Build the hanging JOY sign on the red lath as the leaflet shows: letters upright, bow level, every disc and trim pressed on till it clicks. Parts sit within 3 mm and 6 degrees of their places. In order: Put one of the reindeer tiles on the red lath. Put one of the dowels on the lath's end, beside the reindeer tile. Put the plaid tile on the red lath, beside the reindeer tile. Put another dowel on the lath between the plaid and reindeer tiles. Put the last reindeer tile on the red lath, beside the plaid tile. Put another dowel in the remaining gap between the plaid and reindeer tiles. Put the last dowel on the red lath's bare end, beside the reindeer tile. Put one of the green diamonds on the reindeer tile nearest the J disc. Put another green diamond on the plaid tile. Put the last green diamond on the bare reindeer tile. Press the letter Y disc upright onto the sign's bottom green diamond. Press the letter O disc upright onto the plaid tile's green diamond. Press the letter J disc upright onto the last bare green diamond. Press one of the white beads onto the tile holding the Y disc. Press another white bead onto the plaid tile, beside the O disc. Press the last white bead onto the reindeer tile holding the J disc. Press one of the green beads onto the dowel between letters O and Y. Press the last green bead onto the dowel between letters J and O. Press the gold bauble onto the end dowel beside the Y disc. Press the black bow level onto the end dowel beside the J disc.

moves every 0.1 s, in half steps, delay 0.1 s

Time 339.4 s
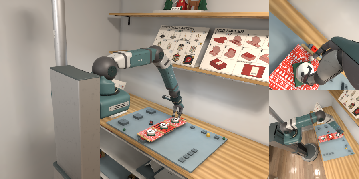C518 R584660590493600493572510569036t515511624i515581625m506544575e529539531

hold
hold
R503514500i500504499
R500496497i500502499
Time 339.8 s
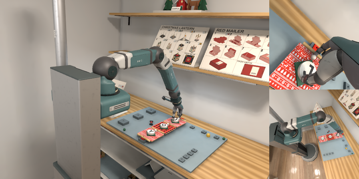C518 R584662590491599491572512569043t515510624i515591626m506544575e529540531

R500488497i500499499
R501482498t500501500i500496500
R500478500i500493500
R500478500i500492501
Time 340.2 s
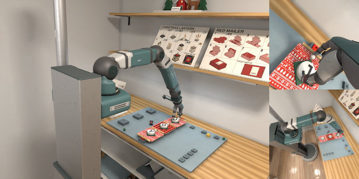C518 R584659589490599490572514568041t515511624i515590625m506544575e529537531

R500486500i500494500
Ri500496500
Rt500499500
Rt500499500
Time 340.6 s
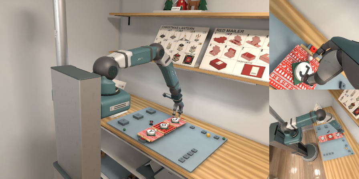C518 R584657589490599490572514568037t515511624i515583625m506544575e528535531

R500500500500502500500t500503500i500495500
R504500501504514505500t500511500i500488500
R509500504509528511500t500511500i500488500
R511500505511538515500t500511500i500488500
R511500505514540515500t500510500i500490500
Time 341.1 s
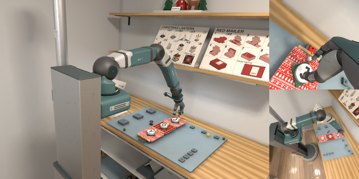C518 R585656590482598498581516556020t515522624i515570625m506544575e529536530

R510502502515540513500t500508500i500495500
R510502502516538511500t500504500i500496500
R509504501518538510500
R509506501520538509500t500508497i501490497m500500498
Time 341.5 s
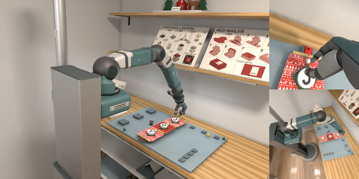C518 R587657592475596515592518534009t515529625i515563625m506544575e530537530

R509508501523538506500t500504499i500496499m500500499
R507508500524536504500t500509498i501492498m500500497
R506508502525534503500t501512496i502489496m500500497
R504510501528532502500t499496501i499506501m500500501
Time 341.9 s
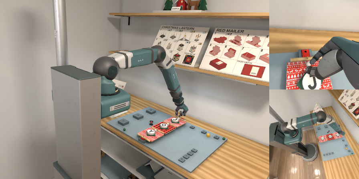C518 R588658593478590537598519512000t516539622i517553623m507544572e530538529

R504510501529532501500
R504510498532530500500t499491503i498510503
R504510498533528498500
R501512498534526497500
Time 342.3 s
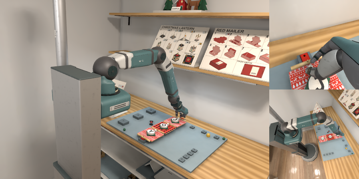C518 R590660594489579560598518495008t515531624i515563625m507544574e531541529

R501508498524516497500
R500502500511506498500
R500500500503502500500
hold
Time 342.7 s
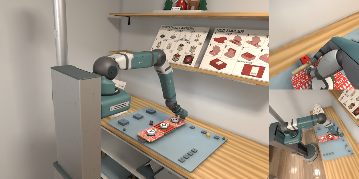C518 R590660594495572569598518489008t515530625i515563625m507544574e531543529

hold
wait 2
R500508500
R500516500
R500518500
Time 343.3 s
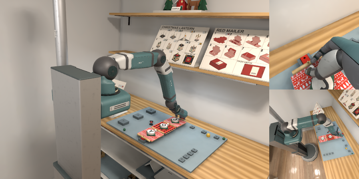C518 R590662594494572569598518489008t515530625i515563625m507544574e531545529

R500512500
R500510497
R501508498
hold
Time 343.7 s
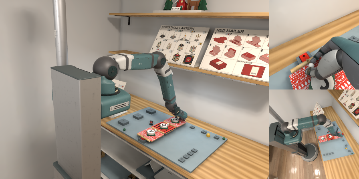C518 R590664594495572569598518489008t515530625i515562625m507544574e531547529

hold
hold
Rt500507500i500497501
hold
Rt500507500i500495500
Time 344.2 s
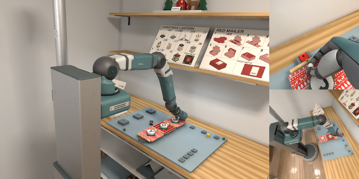C518 R590664594495572569598517489004t515533625i515560626m507544574e531547529

Rt501505498i501495498
Rt502512496i502489496m500500498
Rt502518493i503483493m500500497
Rt502519493i503483493m500500497
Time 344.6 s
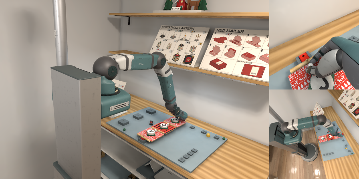C518 R590664594495572569598518489002t515535625i516559625m507544572e531547529

Rt502519493i503482493m500500497
Rm500500497
Rm500500497
hold
Rm500500497
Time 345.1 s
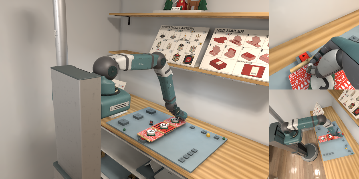C518 R590664594495572569598518489001t515535624i516558625m507544567e531547529

hold
hold
R500498500m500500497
R500494500
Rt502516494i503485494
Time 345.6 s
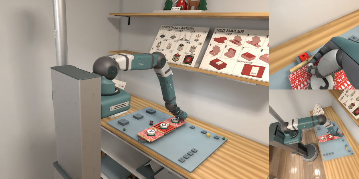C518 R590664594495572569598518489001t515535624i516558625m507544564e531546529

Rt501510497i502490497m500501498
Rt501508498i501492498
hold
R500498500i501491497
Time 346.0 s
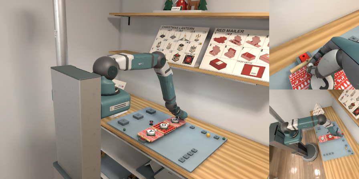C518 R590663594495572569598518489002t514535624i516559626m507545562e531546529

R500494500
R500492500
R500494500
hold
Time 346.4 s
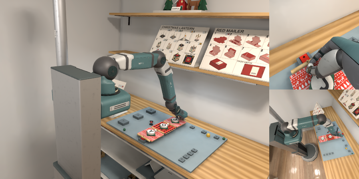C518 R590662594495572569598518489003t514534625i516558625m507545562e531545529

hold
hold
R500502500
R500506500
R500508500
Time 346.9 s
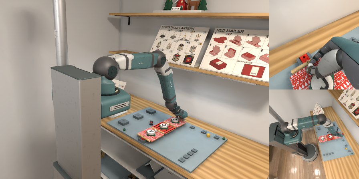C518 R590662594495572569598518489003t514534625i516558625m507545562e531545529

R498508499
Rt502510497
R500502500
hold
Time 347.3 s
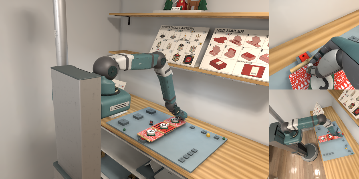C518 R590664594495572569598518489003t514534625i516559625m507545562e531546529

hold
Rt502507498i501494498
Rt500502499i500498499
Rt500499500i500501500
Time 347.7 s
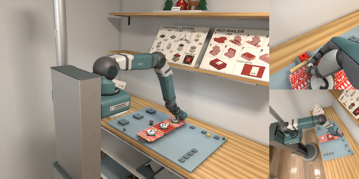C518 R590664594495572569598518489003t515534625i516559626m507545562e531547529

Rt500497500i500503500
Rt500496500i500504500
Rt500497500
Ri499501500m500500502
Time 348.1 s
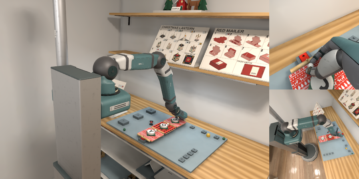C518 R590664594495572569598518489008t515531625i516563625m507545562e531546529

Rm500501504
hold
Rm500500502
Rm500499501
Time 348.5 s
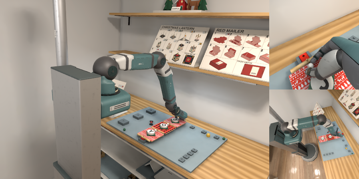C518 R590664594495572569598518489009t514530625i515563625m507545566e531546529

hold
Rm500499501
R500496500
R500490500m500499501
R500486500m500500502
R500488500
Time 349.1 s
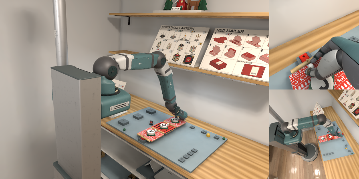C518 R590662594495572569598518489009t514530625i515563626m507544567e531545529

R500488500t501501500m499500502
R500488500m499500502
R500492500
Rm500500502
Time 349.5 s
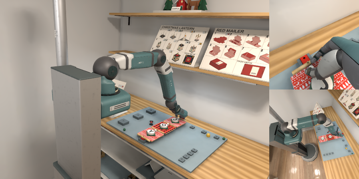C518 R590660594495572569598518489008t515531625i515563626m506544569e531543529

Rm500500502
Rm500500502
R500500500497498500500t500505500i501495500m500500504
R500498503486490500500
R502494504474480499500t500503500m500500502
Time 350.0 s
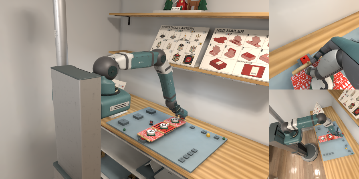C518 R590660594494573568598518490004t515533625i516561626m506544573e531542529

R504494505468474500500t500510497i501490497m500500499
R504494505468470497500t500501500i500499500m500499500
R503494507471468497500t501508497i501492497m500500499
R501494506473468493500t501513495i502487495m500500497
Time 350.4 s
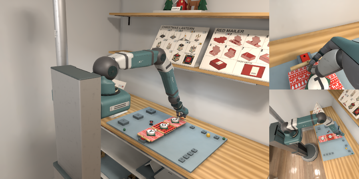C518 R590660594484586548599516505000t515539624i516555625m506543574e531541529

R501496506475466490500t500498501i500503501m500500501
R499498504478464490500i499505502
R498498506479464488500m500500502
R498498506481464485500
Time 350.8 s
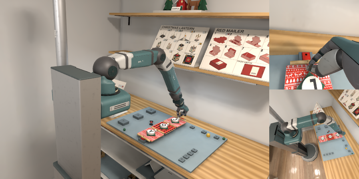C518 R590659594481594528596512527000t515538624i516556625m506543574e530541530

R499498504484464481500t500499500
R498500503485466482500
R497498505487466481500
R497500505488464479500
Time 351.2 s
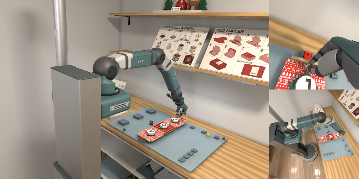C518 R590659595488598512587505549000t515537624i516556625m506544574e530541531

R497500505489464478500
R496502502489468478500
R498500503493480485500
R499500502
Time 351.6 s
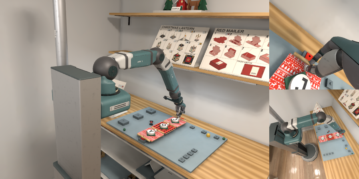C518 R590660595502600502573497568000t515537624i516556625m506544574e529541531

hold
hold
hold
R501506498
R501512498
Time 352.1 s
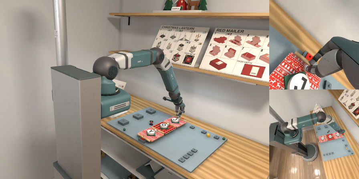C518 R590660595502600502572497569000t515537624i516556625m506544574e529542531

R501514498
R500514500
R498514499
R498514499
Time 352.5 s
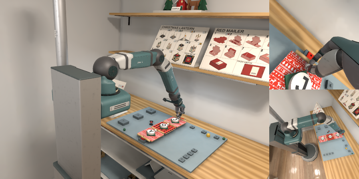C518 R590662595502600502572497569000t515537624i516557626m506544574e529544532

R500518500
R500518500
R498524499
R500528500t500503500
